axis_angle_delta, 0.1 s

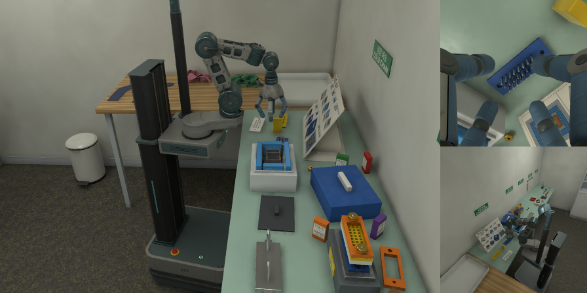R 400 111 1010, 4 -1 -100, 100 7 4, 62, tips 0 -41 157, 40 0 157, 0 41 157, -41 0 157. Base. Camera 643 -1448 1789, -27 81 -52, 96 28 -5

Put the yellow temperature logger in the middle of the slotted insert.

position: 0.4 4.4 -0.6; rotation: 0.00 0.12 0.99 6.0; gripper: 6.4; thumb: 0.0 -0.1 0.0; index: 0.1 0.0 0.0; middle: 0.0 0.1 0.0; ring: -0.1 0.0 0.0
base: 0.0 0.0 0.0
